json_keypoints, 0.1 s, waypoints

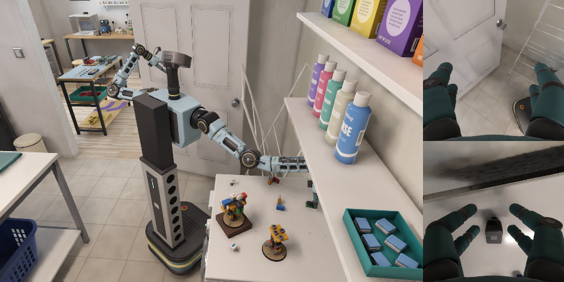R 233 -798 37, 9 -15 -98, -88 -47 0, 45, tips 19 -31 131, 19 30 131, -19 30 131, -19 -30 131. L 318 415 401, 71 -22 -66, -31 -95 -2, 112, tips 19 66 131, 19 -66 131, -19 -66 131, -19 66 131. Base. Camera -754 -1056 958, 60 59 -54, 69 -72 -1
{"right": {"points": [222.9, -779.6, 155.5, 261.6, -782.3, 37.4, 204.5, -813.1, 37.2], "thumb": [18.7, -30.8, 131.1], "index": [18.6, 30.3, 131.2], "middle": [-18.6, 30.1, 131.0], "ring": [-18.6, -29.7, 130.7]}, "left": {"points": [232.6, 441.5, 481.0, 297.5, 352.6, 399.7, 339.0, 477.6, 402.8], "thumb": [18.6, 66.1, 131.0], "index": [18.6, -66.1, 131.0], "middle": [-18.6, -66.1, 131.0], "ring": [-18.6, 66.1, 131.0]}, "base": [0.0, 0.0, 0.000]}

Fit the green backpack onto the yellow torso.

{"right": {"points": [223.6, -780.5, 145.4, 262.5, -783.5, 27.4, 205.2, -814.4, 27.2], "thumb": [18.7, -31.0, 131.1], "index": [18.6, 30.2, 131.2], "middle": [-18.6, 29.5, 130.8], "ring": [-18.6, -29.3, 131.0]}, "left": {"points": [231.9, 441.7, 481.1, 296.9, 352.7, 400.0, 338.3, 477.7, 403.0]}, "base": [0.6, 0.0, 0.000]}
